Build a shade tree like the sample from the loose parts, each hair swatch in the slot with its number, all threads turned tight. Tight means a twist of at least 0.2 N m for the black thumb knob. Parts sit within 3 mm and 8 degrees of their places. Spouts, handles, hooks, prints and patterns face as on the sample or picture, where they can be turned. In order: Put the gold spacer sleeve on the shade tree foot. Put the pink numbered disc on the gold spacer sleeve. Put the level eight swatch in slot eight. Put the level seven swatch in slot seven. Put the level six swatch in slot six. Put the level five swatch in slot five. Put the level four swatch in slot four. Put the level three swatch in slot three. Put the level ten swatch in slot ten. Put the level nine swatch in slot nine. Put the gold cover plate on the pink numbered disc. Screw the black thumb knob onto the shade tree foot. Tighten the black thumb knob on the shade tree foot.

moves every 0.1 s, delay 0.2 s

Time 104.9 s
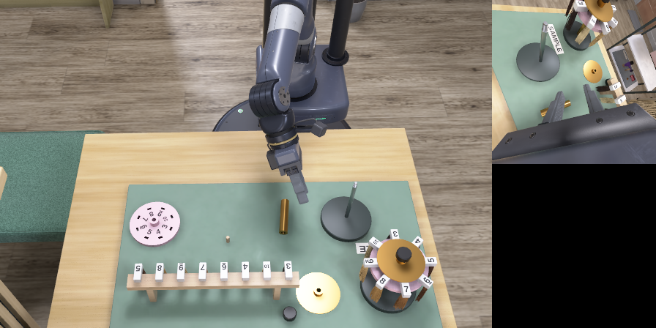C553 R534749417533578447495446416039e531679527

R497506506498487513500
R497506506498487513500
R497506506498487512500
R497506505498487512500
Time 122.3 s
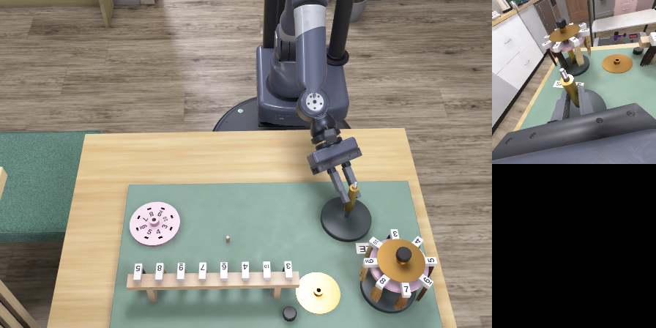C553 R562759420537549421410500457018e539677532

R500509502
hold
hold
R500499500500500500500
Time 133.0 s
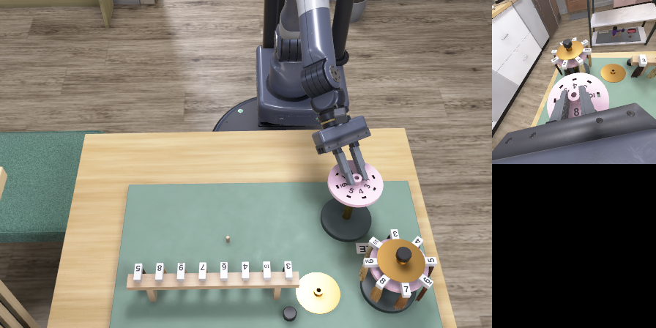C553 R562738419535558426410499457021e539674541

R499504501
R499503501
hold
hold
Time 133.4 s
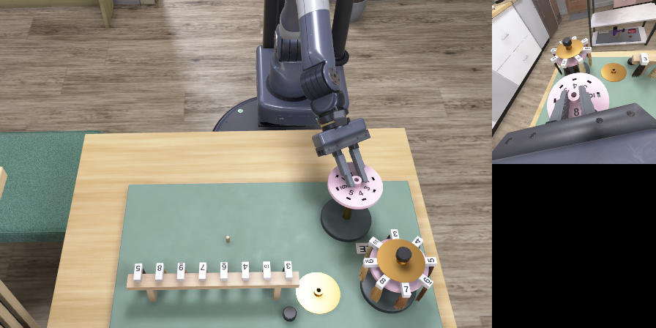C553 R562739419535558426410500457021e539674541

R499505501
R499511501
R499516501
R499517501
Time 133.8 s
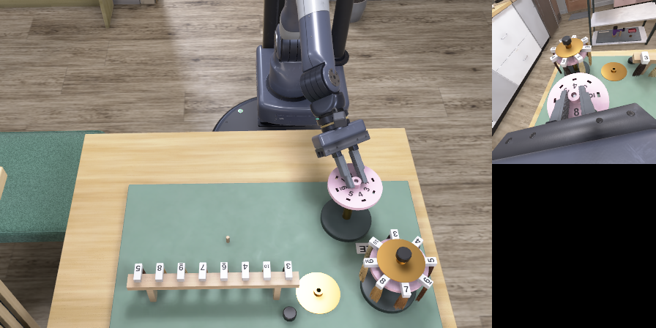C553 R562742419535558426410500457021e539674539

R499514501
R499508501
hold
R499500501
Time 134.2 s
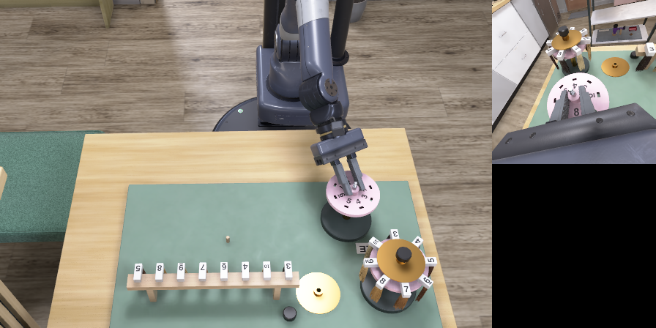C553 R562748419535558426410500457021e539675537

hold
hold
R499500501500500500510
hold
hold
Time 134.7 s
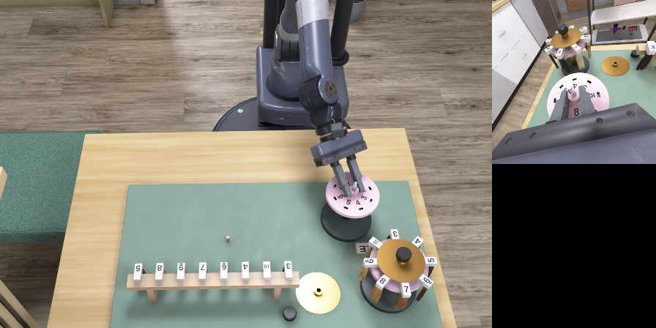C553 R562749419535558426410500457026e539675537

hold
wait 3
R497497505500500500504
R493494510
R484491513500501500500
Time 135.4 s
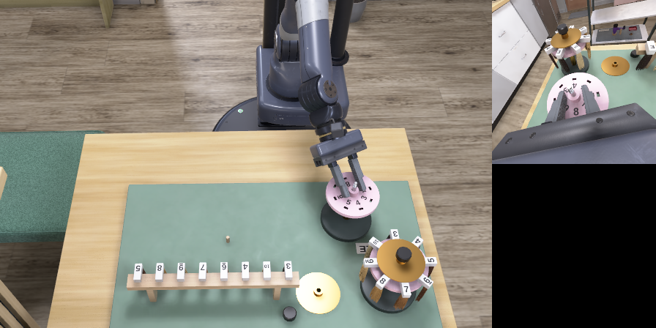C553 R562749420535558426410500457031e539675537

R473489512500502500495
R461489506499504500500
R452491499499505500500
R448494491499506500500
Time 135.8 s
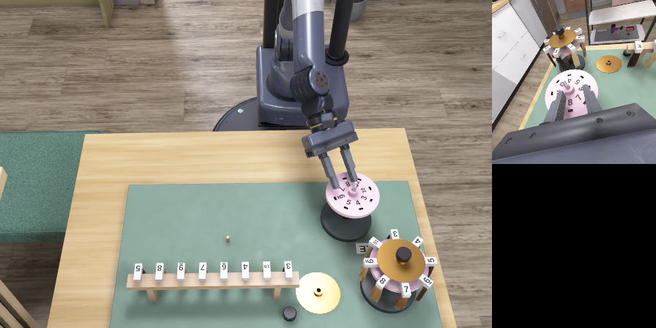C553 R553745425533558425409500459030e537673544

R449497486499506500500
R450499483499506500500
R451499481499506499500
R452501478499506500500
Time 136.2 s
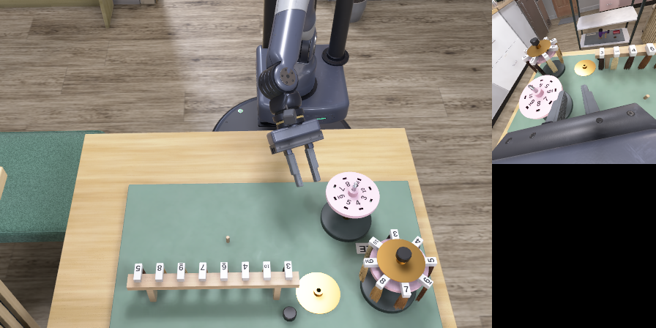C553 R531743420527557422406499467030e532674539

R453502477499506500500
R453502477499506500500
R453502476498507500500
R455503475498507500500
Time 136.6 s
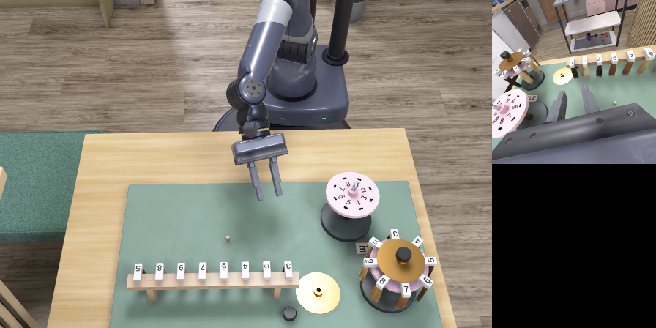C553 R509743410520556419403500475030e525679529

R455503474499506500500
R455503475499506500500
R454503474498506500500
R456504473498506500500
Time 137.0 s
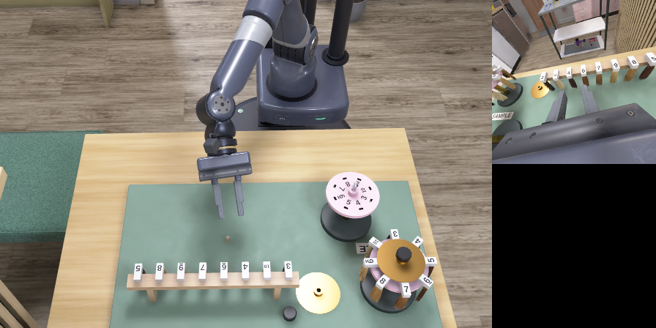C553 R492744401514554417401499483030e518684521

R456504473499506500500
R458504474499506500500
R460506476498506500500
R468509481498505500500
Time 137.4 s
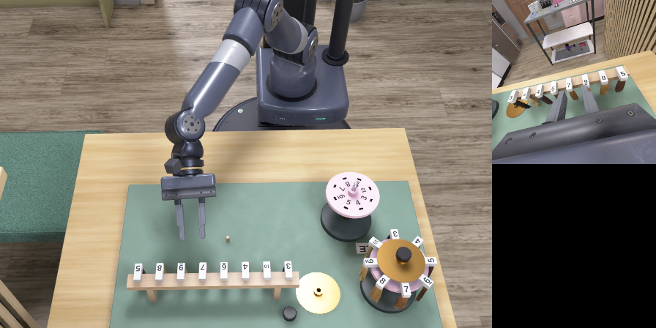C553 R469747387506553415400500493030e506698507

R479509487499503500500
R490506494
R497504499
R501501501
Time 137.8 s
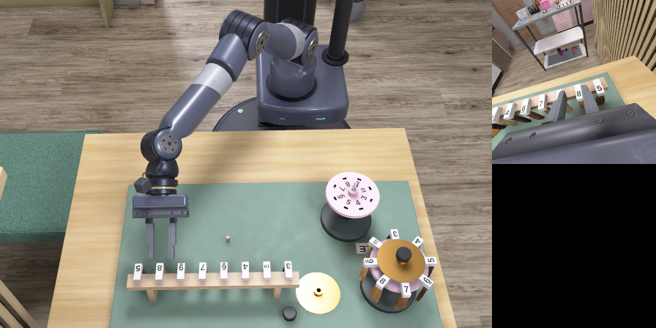C553 R457751379501552415400500499030e500708500

R501501501
R501500501
hold
hold
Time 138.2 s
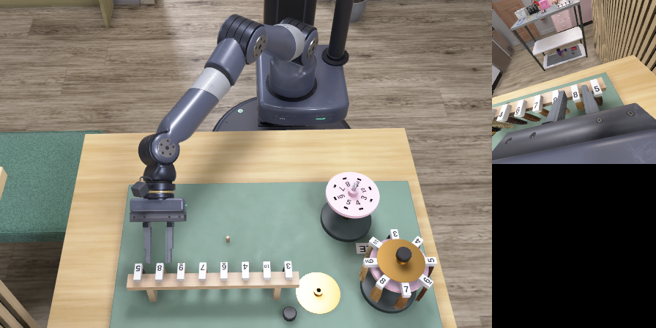C553 R457752379501552414400500499030e500708500

R501501498
R501503494499500500495
R501507490
R500509488
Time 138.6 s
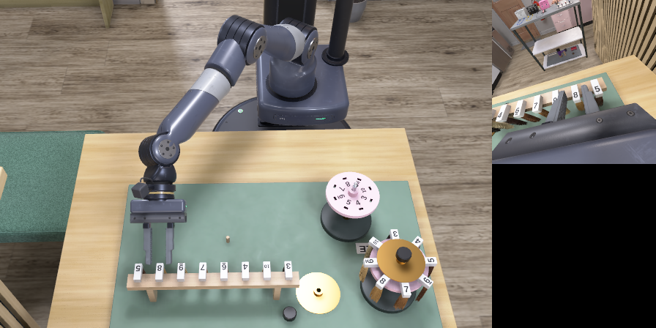C553 R457753378501552414400500499030e500708500

R500508490
R501506494
R501502498
hold
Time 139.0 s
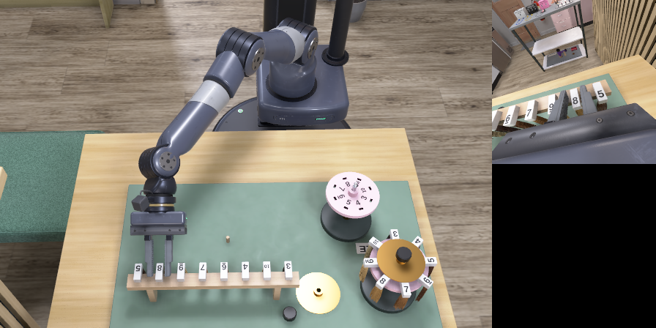C553 R457757373501551414400500499025e499714496

hold
R500499501500500500484
hold
hold
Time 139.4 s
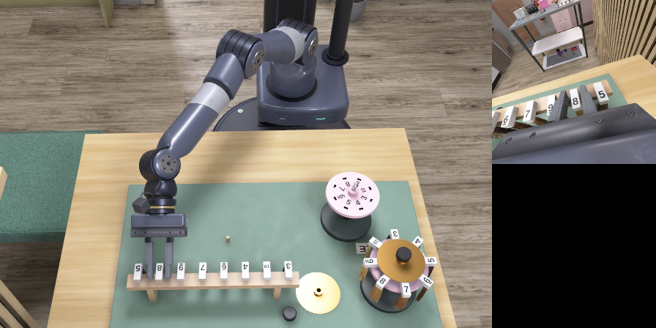C553 R457757373501551414400500499025e499715496

hold
hold
R501499501500500500495
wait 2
R501493501
R501486502
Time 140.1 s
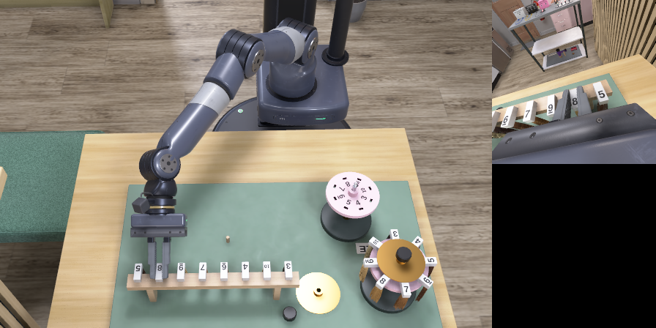C553 R457757373501551414400500499014e499715496

R500481509
R501482518
R508487525
R517492529500499500500
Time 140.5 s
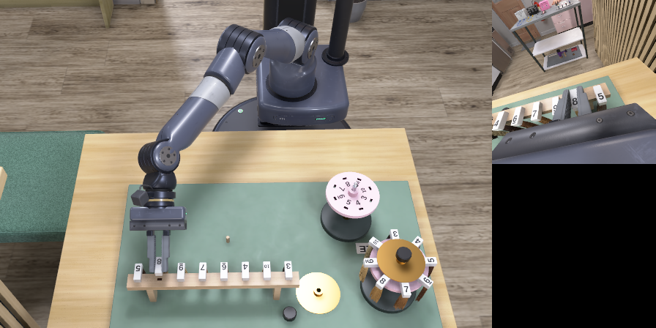C553 R457750377501551414400500499014e500709499

R528494531500497500500
R538495531500496500500
R543495531500496500500
R545496530501496500500
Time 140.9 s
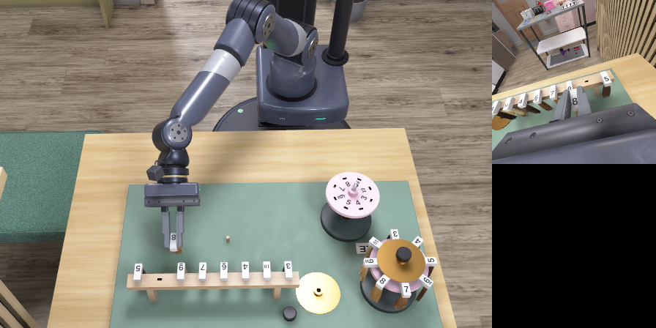C553 R466748388503551414400500496014e505698507

R544496529501496500500
R544496529500496500500
R543496529500496500500
R545496529500496500500
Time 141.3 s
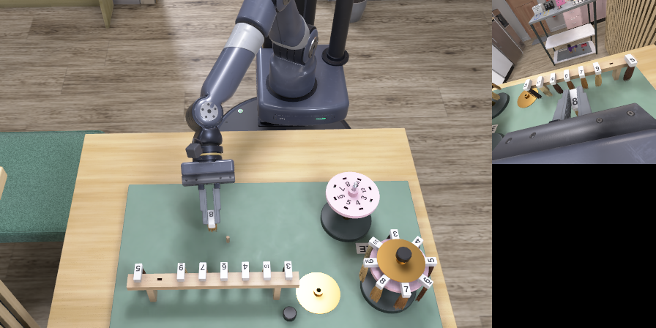C553 R486746401508551414400500491014e516685519

R544496528501496500500
R544496529501496500500
R543496529500496500500
R543496528500496500500
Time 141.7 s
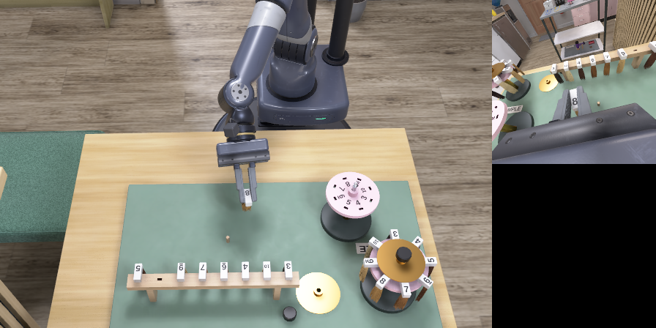C553 R508745415513551415401499485014e528676535

R544496528500496499500
R544496529500496499500
R543496528500495500500
R544496527501495500500
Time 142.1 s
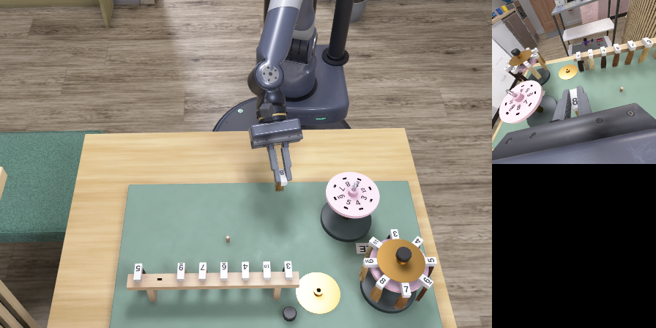C553 R525743426517551416402500480014e533673545

R546496523501496500500
R545497516500496500500
R539498503500496500500
R531500491500496499500
